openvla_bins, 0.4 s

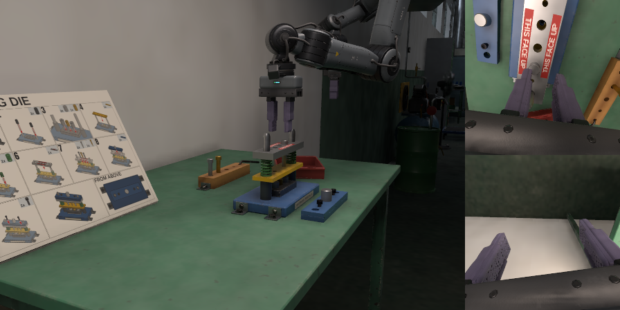R 415 -244 1854, 0 98 18, -27 17 -95, 94. L 117 -69 1112, 0 99 17, -88 -7 46, 30. Base. Camera 1160, 0 -98 -18

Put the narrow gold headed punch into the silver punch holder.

128 128 128 128 128 128 255 81 116 171 128 128 128 81 128 128 128
